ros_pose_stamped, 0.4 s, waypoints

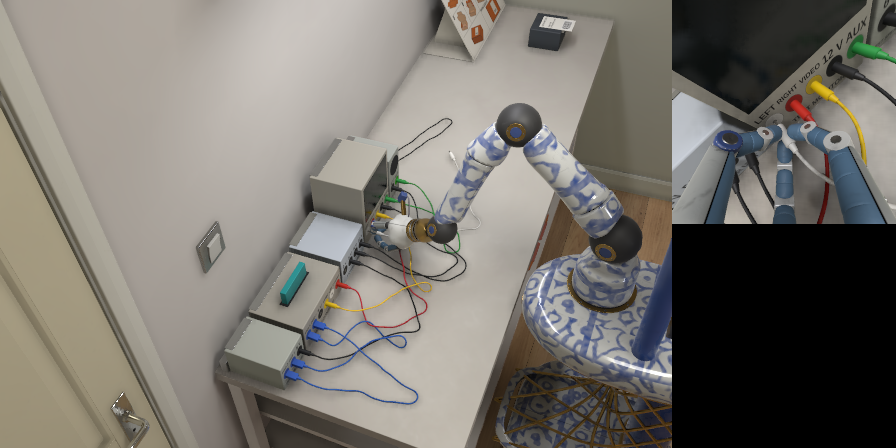R 645 -1 870, 79 -22 -57, -61 -33 -72, 8, tips 0 -11 144, 11 6 145, -10 7 145. Base. Camera 68 1230 2287, 35 -61 -71, -90 -43 -8
pose: {position: {x: 0.6454, y: -0.0007, z: 0.8700}, orientation: {x: -0.694, y: 0.551, z: -0.427, w: 0.182}}
gripper: {position: 0.0078}
thumb: {thumb_x: 0.0000, thumb_y: -0.0110, thumb_z: 0.1445}
index: {index_x: 0.0112, index_y: 0.0064, index_z: 0.1453}
middle: {middle_x: -0.0096, middle_y: 0.0068, middle_z: 0.1449}
base: {forward: 0.0000, left: 0.0000, turn_left: 0.000}

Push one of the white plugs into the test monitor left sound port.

pose: {position: {x: 0.6496, y: -0.0012, z: 0.8698}, orientation: {x: -0.693, y: 0.551, z: -0.427, w: 0.182}}
gripper: {position: 0.0122}
thumb: {thumb_x: 0.0000, thumb_y: -0.0016, thumb_z: 0.1392}
index: {index_x: -0.0210, index_y: -0.0046, index_z: 0.1207}
middle: {middle_x: 0.0197, middle_y: -0.0032, middle_z: 0.1233}
